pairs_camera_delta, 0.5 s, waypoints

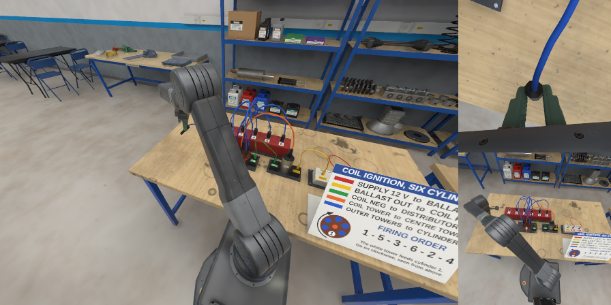R -244 -143 860, -13 66 74, 6 75 -65, 19. Base. Head 22 44. Camera 658, 0 -72 -70

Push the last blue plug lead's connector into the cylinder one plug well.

position x=+135 y=-77 z=+57 rotation rx=-0.5 ry=+22.3 rz=-27.6 grip=-19 | base forward=+0 left=+0 turn_left=+0.0
